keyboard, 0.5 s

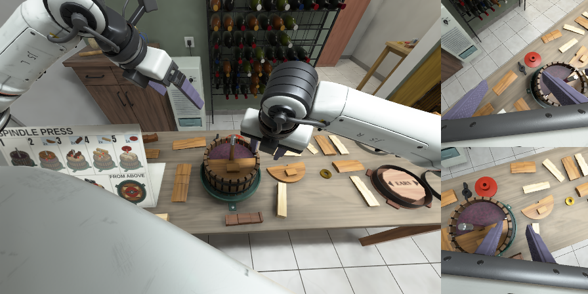R 130 353 281, 15 92 35, 91 1 -42, 54. L -117 250 401, 28 84 47, 86 0 -50, 128. Base. Camera 565, 0 76 64, 100 0 0

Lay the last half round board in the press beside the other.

R> d53 f30 w16 k1 e21 l1 x4
